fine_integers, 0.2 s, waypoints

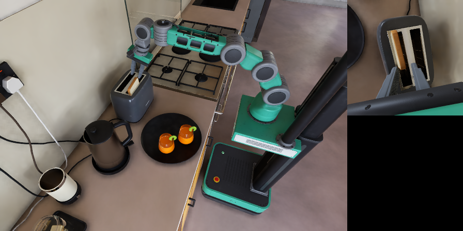R 737 122 262, 31 2 -95, 95 3 31, 30. Camera 268 821 913, 22 -59 -77, -94 -35 0
73683,12235,26158,20299,20885,3406,3015

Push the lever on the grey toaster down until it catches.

73695,7756,25934,19088,21054,4485,2515
